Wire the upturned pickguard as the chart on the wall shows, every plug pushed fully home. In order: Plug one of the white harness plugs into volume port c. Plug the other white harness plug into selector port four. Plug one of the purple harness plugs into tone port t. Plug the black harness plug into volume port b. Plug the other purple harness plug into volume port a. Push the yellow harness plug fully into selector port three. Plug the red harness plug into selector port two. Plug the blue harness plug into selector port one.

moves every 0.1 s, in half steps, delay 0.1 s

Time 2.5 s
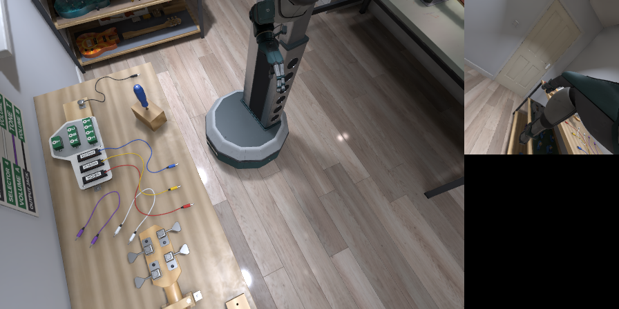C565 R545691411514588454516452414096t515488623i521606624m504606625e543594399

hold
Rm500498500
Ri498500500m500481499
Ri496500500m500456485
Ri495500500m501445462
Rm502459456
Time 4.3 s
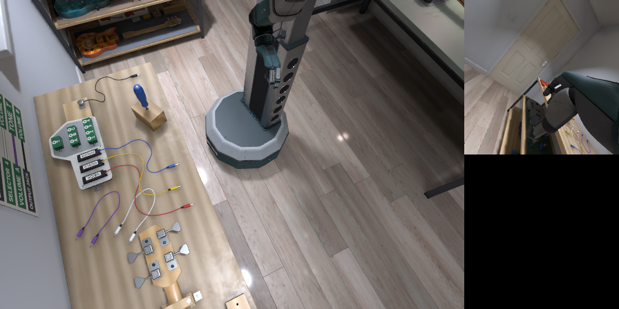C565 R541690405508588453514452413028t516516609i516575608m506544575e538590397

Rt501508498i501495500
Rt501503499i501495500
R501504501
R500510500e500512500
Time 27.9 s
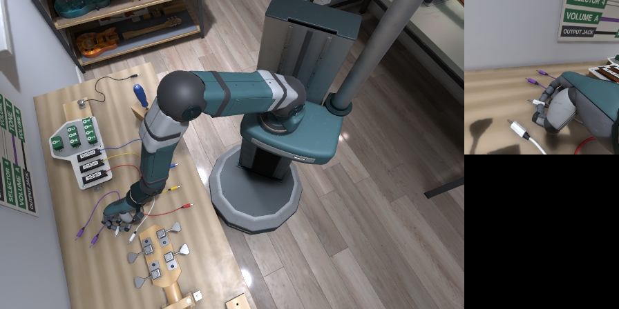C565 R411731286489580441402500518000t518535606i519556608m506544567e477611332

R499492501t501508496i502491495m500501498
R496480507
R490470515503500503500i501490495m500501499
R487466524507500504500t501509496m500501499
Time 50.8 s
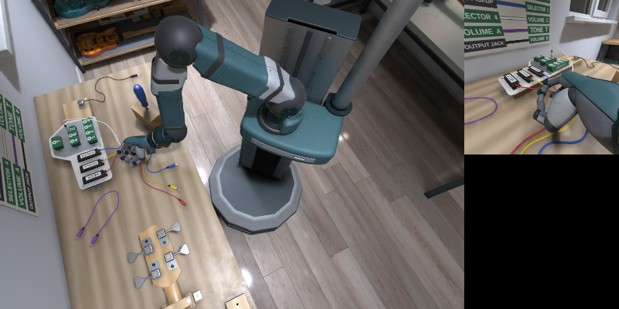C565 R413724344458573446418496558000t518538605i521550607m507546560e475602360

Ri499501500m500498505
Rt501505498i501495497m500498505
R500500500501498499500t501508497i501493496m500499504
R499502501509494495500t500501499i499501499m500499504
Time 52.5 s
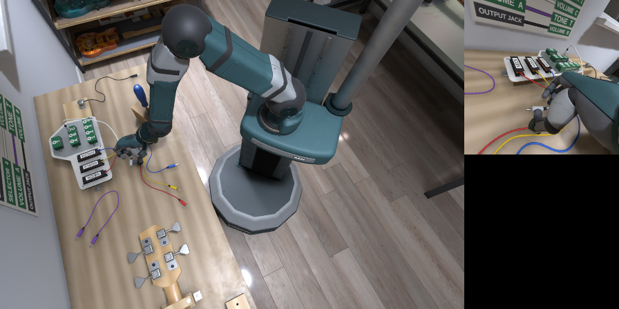C565 R413726346484591463408500539017t517524607i517569608m507543574e479597361

R499510501
R500510500
R500508500
R500508500
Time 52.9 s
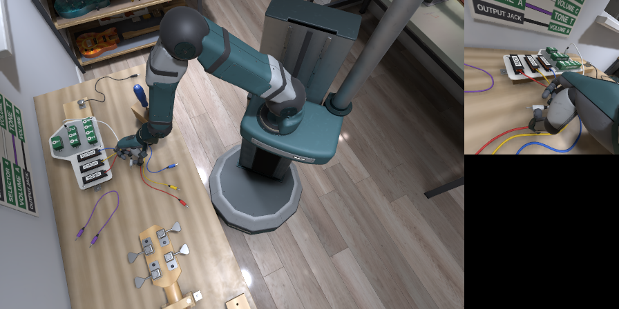C565 R413728346484591463408500539017t517525607i517569608m507543574e478598360

R500510500
R499510501
R499510501
R500510500500500500500
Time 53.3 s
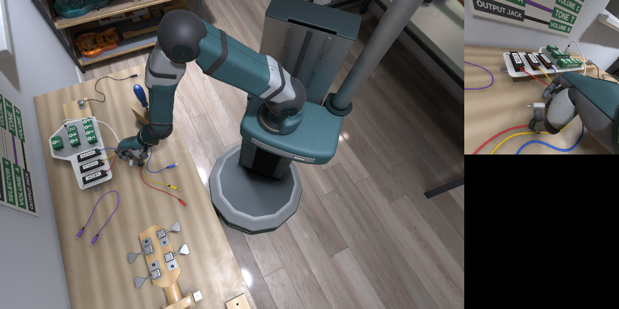C565 R413730346484591463408500539017t517525607i517569608m507543574e476600360

R500510500
R500500500
hold
hold
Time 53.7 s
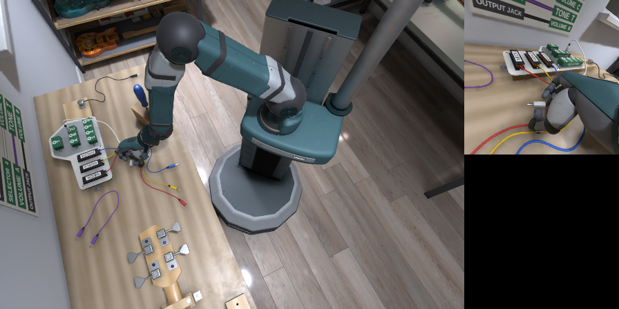C565 R413731346484591463408500539017t517525606i517569608m507543574e476601360

hold
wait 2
Rt500503500i500497500
Rt500504500i500495500
Rt500504500
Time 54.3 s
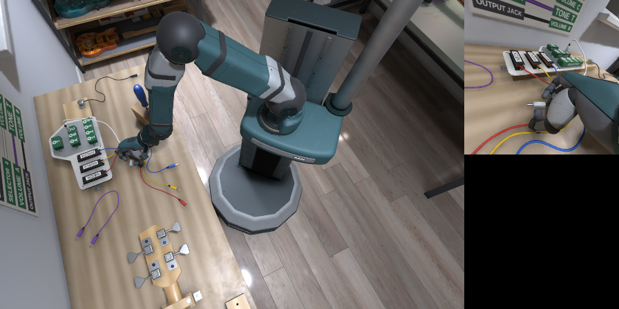C565 R413731346484591463408500539013t517527606i517567608m507543574e476601360

Rt500503500i500495500
Ri501495500
Rt500502500i501495500
Rt500503500i501495500
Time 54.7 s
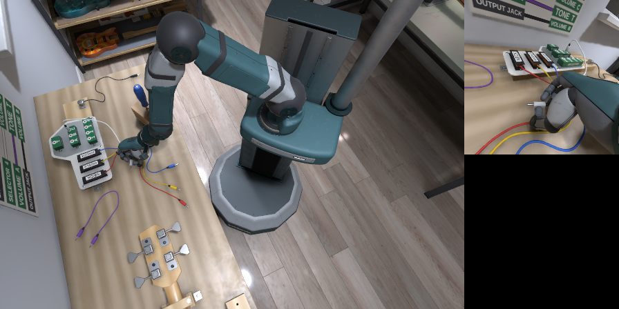C565 R413731346484591463408500539007t518530607i518561608m507543574e476601360

Rt500503500i500495500
Rt500504500i500495500
Rt500504500i500495500
Rt500500499i500499500
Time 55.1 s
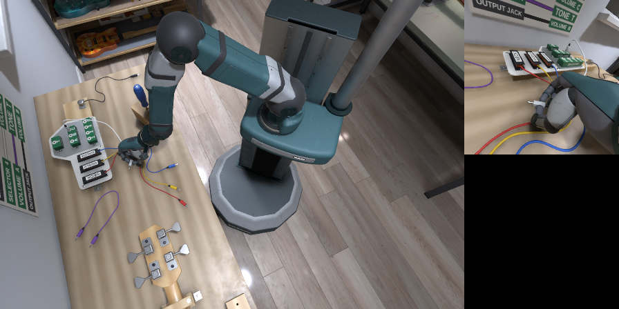C565 R413731346484591463408500539002t518533607i518556608m507543574e476600360

Rt500503498i501496498m500500499
Rt501507496i502493495m500500497
Rt501509496i502491495
Rt501506497i501494497m500500497
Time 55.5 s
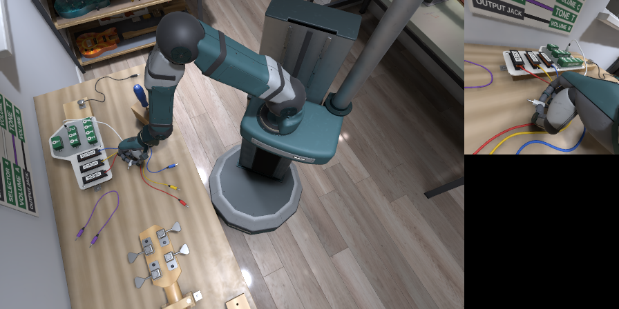C565 R413731346484591463408500539000t518534606i520555607m507543572e476601360

Rt500503499i500496499m500500497
R501500501m500500497
Rm500500497
R500502500m500500497
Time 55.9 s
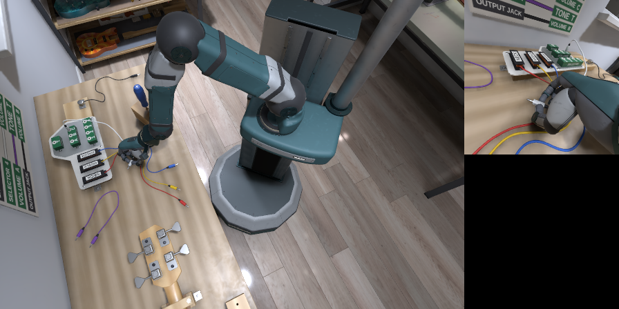C565 R413731347484591463408500539000t518534607i519555608m507543568e476600360

hold
Rt500504498i501496498m500500497
R500500500t500505497i501495497m500501498
R499490501t500510495i501491495
R497480503t500511494i501490494m500501499
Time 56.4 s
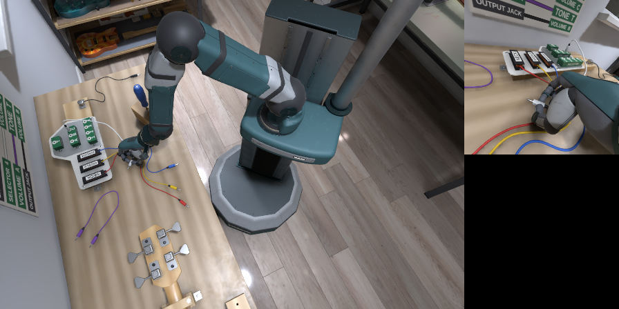C565 R413730347484591463408500539000t518534606i519554608m507544564e476600360

R493470507503498503500t500510495i502491495m500501499
R487464510507496504500
R483466514513490505500m500500499
R477466516520484509500
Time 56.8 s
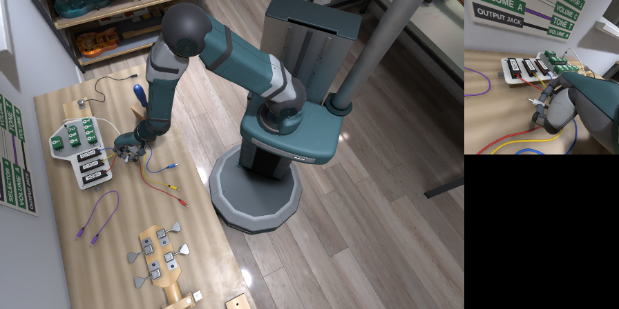C565 R410723349483593467407496535000t518535606i519554608m507545563e480596362

R473468518524480510500
R471470519525478512500
R471472522527480511500
R471474525527480511500
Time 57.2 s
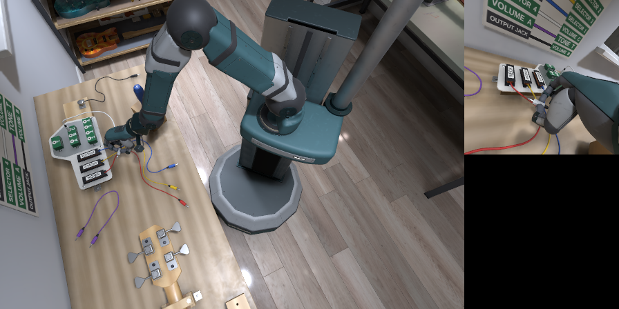C565 R404717354479596482403483518000t518535606i519554608m507545563e482593364

R470476523528480512500
R471478522528480512500t501511494i502489493
R470480523528482512500t501513493i502487492
R470482523528482509500t501510495i502489494
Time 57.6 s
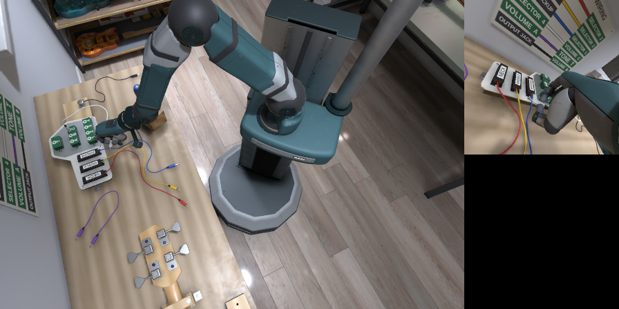C565 R397712359472596499404472499000t518535606i519554608m507545563e483593365

R471484522528482509500i502490494
R471482522529482511500
R473484523529484511500t501512494i502488492
R470484523529484511500t501510495i501489493
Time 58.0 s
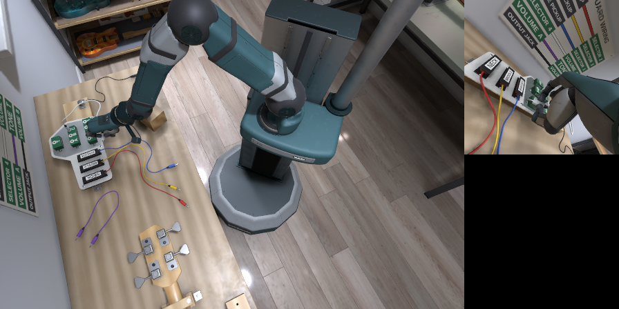C565 R390708365464592515408468479000t518535606i520554608m507545563e482594366

R471486522531484509500
R471488522531484509500t500509495i502491494
R473488523531486509500t501511494i503489493
R473490523531486509500t501513493i503487491
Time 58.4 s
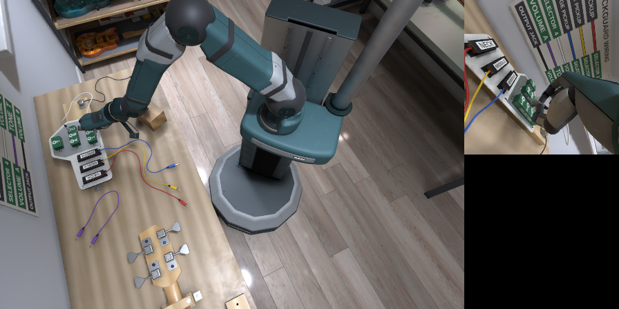C565 R383705370455584531413469461000t518535606i519554608m507545563e480595367

R474490522531486509500t500510495i502490493
R473492521532486508500t500511495i502489493
R474494519532488508500t500510495i501490493
R475494521531488509500t501512493i500488492
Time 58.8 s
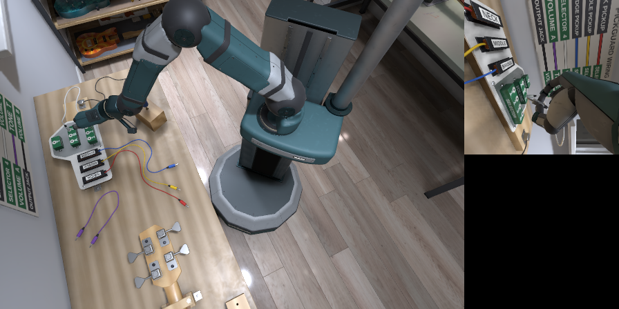C565 R377703375446571545420475445000t517534607i522554608m507545563e478598369

R475496521532488508500t501510495i498491494
R475496521532488508500t502510495
R477498519534490509500t502509495
R478502518532490508500t501510495i502490494
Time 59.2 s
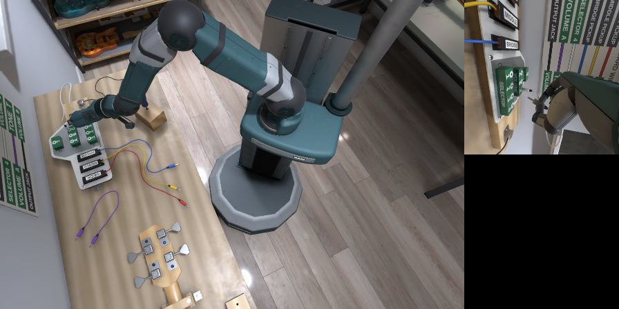C565 R371702380438555556427485433000t518535606i519554608m507545563e475602370

R481504515531490506500t501510495i502490493
R487508512528492506500t501509496i501491494
R490510510522494506500
R493514507514496503500
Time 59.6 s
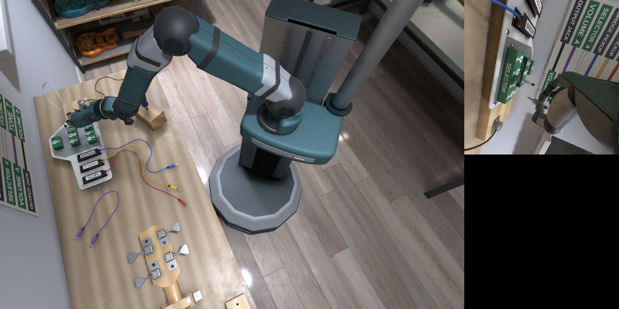C565 R368703383432540562432496427000t518535606i519554608m507545563e472606370

R494510503507498502500
hold
R500500500
hold
hold
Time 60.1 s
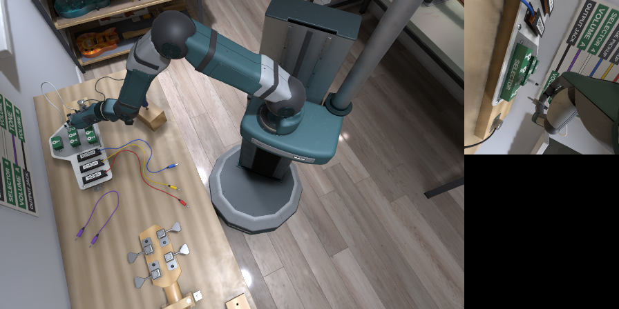C565 R367704384431537562432498426000t518535606i519554608m507545563e471608371

R500502500503500503500
R500504500507498507500
R500508500508498509500
R501510499507498507500
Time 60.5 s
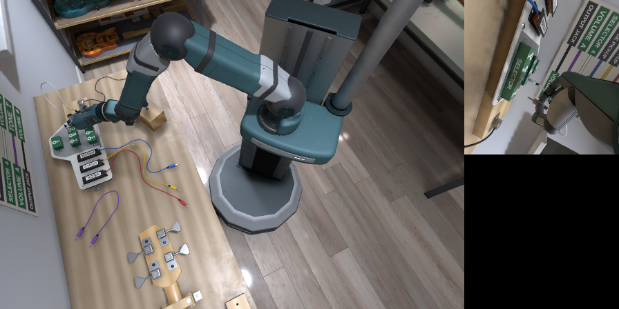C565 R367705384429532563433498426000t518535606i519554608m507545563e469610371

R500510497506498506500
R499510499506498506500
R500510500506498506500
R500510500
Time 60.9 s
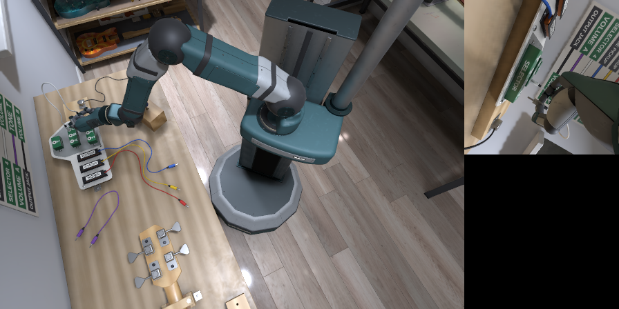C565 R367707383427526563434498425000t518535606i519554608m507545563e467613370

R500510500501500501500
R500510500501500501500
R500510500501500501500
R500508500
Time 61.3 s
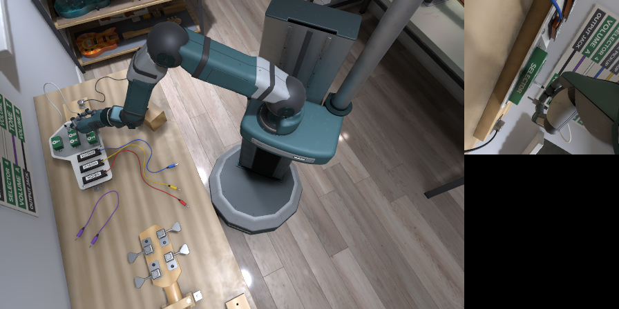C565 R367709384427525563434498425000t518535606i519554608m507545563e466615370

R501508499
R501506499
R500506500
R500506500
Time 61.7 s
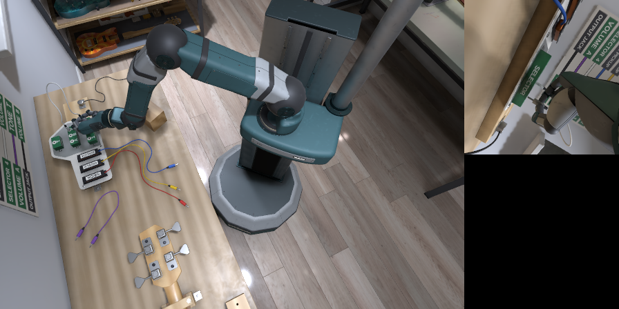C565 R367710383427525563434498425000t518535606i519554608m507545563e466616370

R500504500
R500504500
hold
Rt501510495i502490493
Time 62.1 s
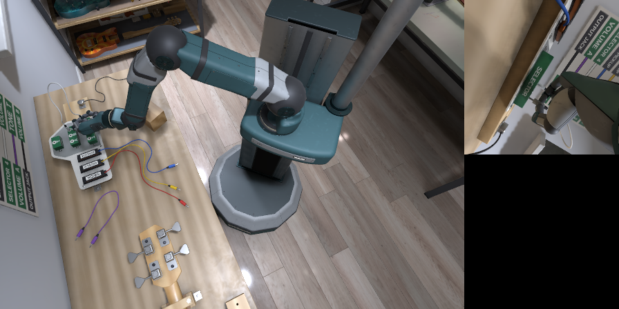C565 R367711383427525563434498425000t518535606i519554608m507545563e465617371

Rt501512494i503488492
Rt502514493i503486490
Rt502516491i503484488
R500504500t502518489i504482486
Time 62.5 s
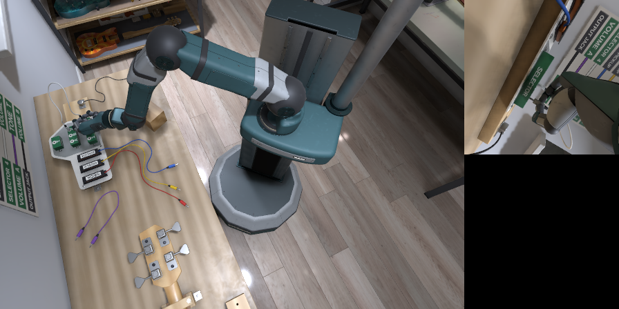C565 R367711384427525563434498425000t518535606i519554608m507545563e465617371

R500510500t502516492i504485489
R500512500t502515492
R500514500t502516491i504484488
R501514501t502518489i504482486
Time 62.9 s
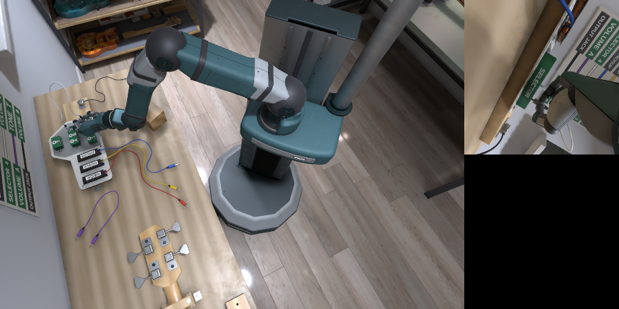C565 R367712384427524563434498425000t517535606i519554608m507545563e465618371

R501516501t503519489
R501516501
R503518500
R503520500
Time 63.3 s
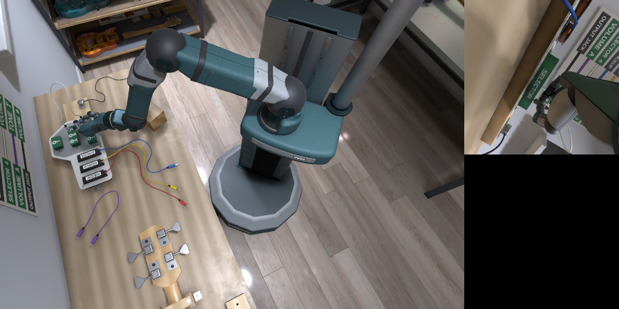C565 R367713384427524564434498425000t517536606i519554608m507545563e464619371

R501518501
R503514500
R503516500
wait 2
R503508500t503511494i503488492
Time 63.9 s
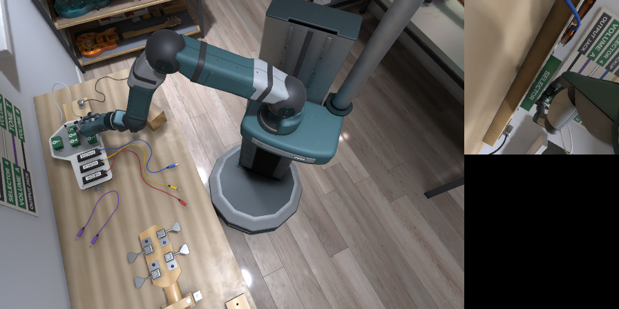C565 R367714384427524564434498425000t516536606i519554608m507545563e464620371

R503500500t500502499i500497499
R501498501t500498500i500502500
R501500501t500496501i500504500
Rt499492500i499510499m500500502
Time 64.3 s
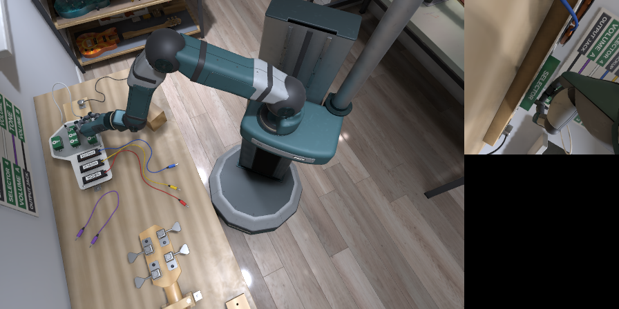C565 R367714384427525564434499425002t517534606i518557609m507545563e464619371

Rt500492500i499510499m500499506
Rt501498500i499507499
Ri499501500m499500506
R507496493i500499500m499500506
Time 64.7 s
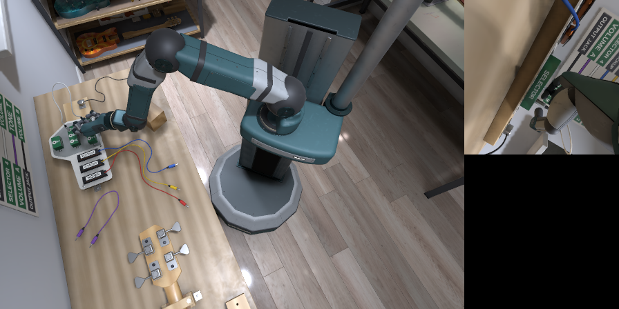C565 R367714384427525564434499425011t517528607i517566607m507544569e464619371

R519490485500498500500
R527484477500496500500m500500502
R535480470500496500500m500500501
R536464468500494500500
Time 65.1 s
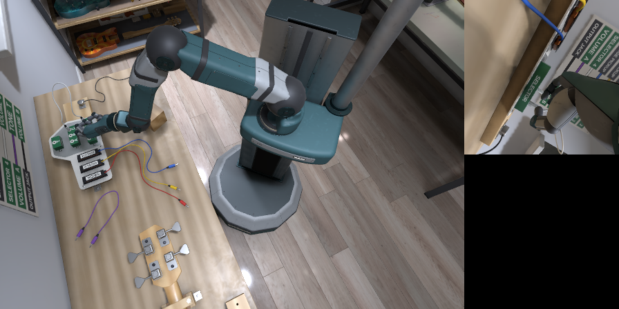C565 R372711379425525562436498423010t517529607i518565608m506544573e467614369

R535446467497494497500m500500501
R532428464496494493500
R529418464495494489500
R526414461492496486500
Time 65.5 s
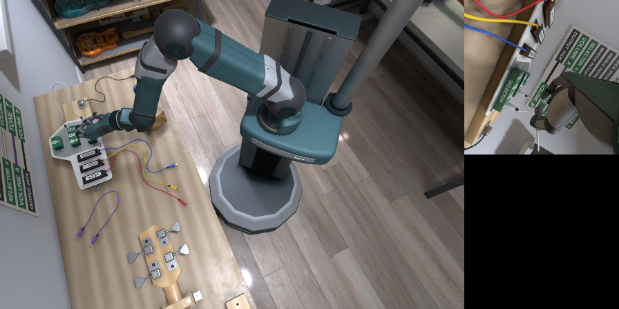C565 R380696371424530558439500420010t517529607i518565608m506543574e477599365

R528414460492496486500
R526416458492494486500
R525418460493496484500
R523426464493496484500
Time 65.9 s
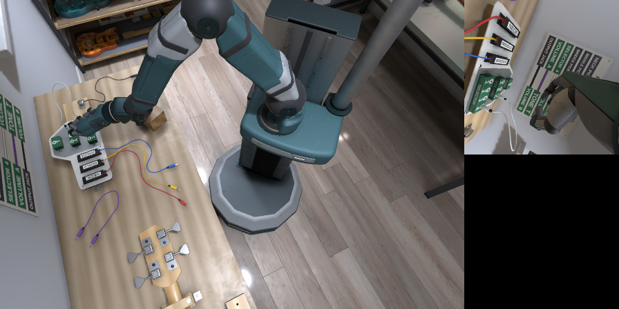C565 R386679362426541553442502418010t517529607i518565608m506543574e494584363

R519434465495496486500
R516444471495498489500
R512452475495498489500
R507470485
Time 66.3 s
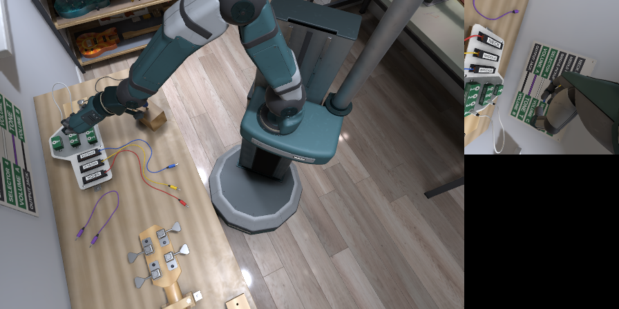C565 R390666355429550549445504417010t517529607i518565608m506543574e507577362

R503490494499500496500
hold
R499500499
hold
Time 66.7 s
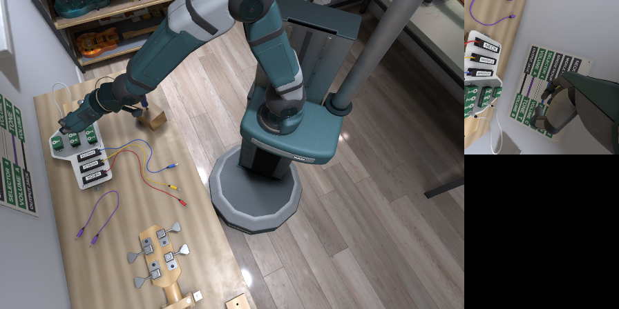C565 R390665355430552549445504417010t517529607i518565608m506543574e508576362

R500500500 B500500504
B500500514
B500500526
R501500499 B500500537
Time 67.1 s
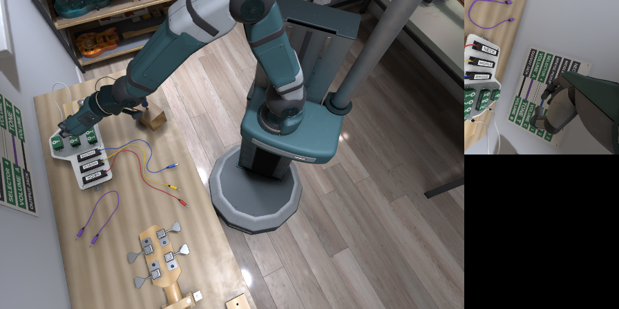C565 R391665348428552546448504415010t517529607i518565608m506543574e509576361

B500500547
R501500499 B500500556
B500500564
R500500497 B500500570
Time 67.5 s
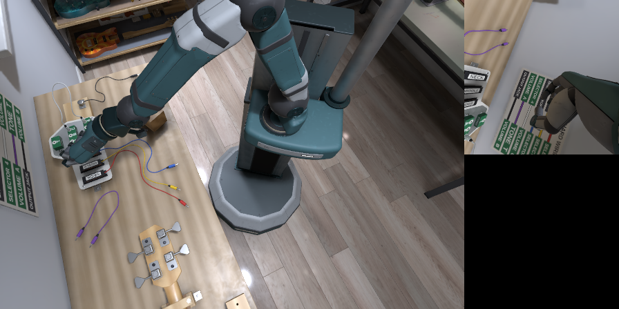C565 R399665323421552534463504407010t517529607i518565608m506543574e513576355

B500500574
R501500499500500500500 B500500577
B500500578
B500500576
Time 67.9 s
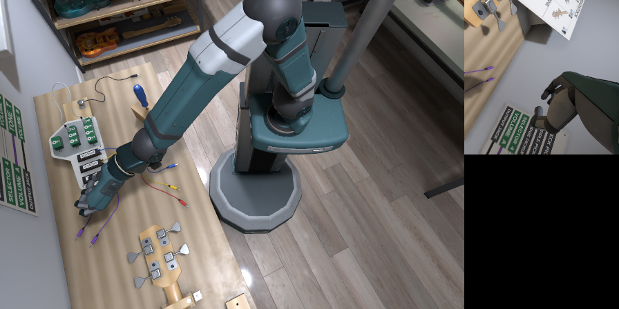C565 R416665290416552514486504401010t517529607i518565608m506543574e519576347

B500500574
B500500570
R500500500 B500500563
B500500555
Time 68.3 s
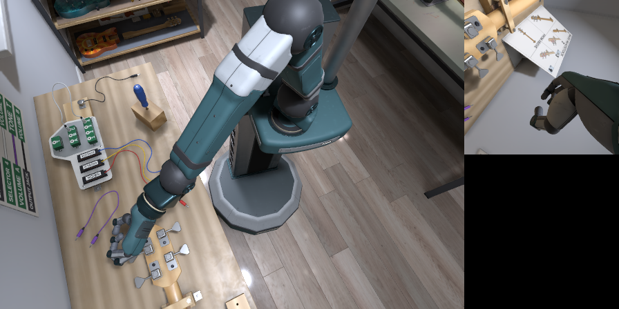C565 R438665265415552496507504400010t517529607i518565608m506543574e527576342

B500500547
R500500500 B500500537
R499500501 B500500526
B500500514
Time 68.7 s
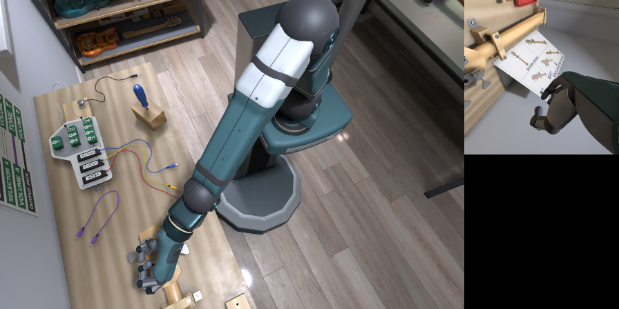C565 R452665253416552486518504402010t517529607i518565608m506543574e532576340

R497500500 B497500504
B488500499
B474500499
B460500499
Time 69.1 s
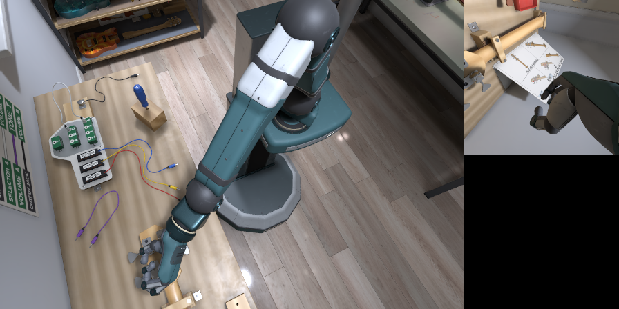C565 R451665256416552486519505402010t517529607i518565608m506543574e530576345

B450500499
B444500499
B442500500
B444500500
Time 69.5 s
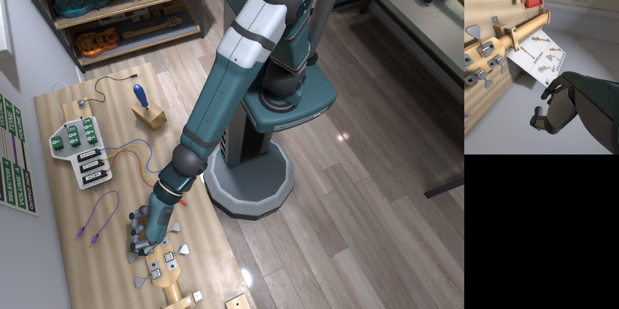C565 R441665279416552486519504402010t517529607i518565608m506543574e520576367

B450500500
B460500499
B472500499
B487500500
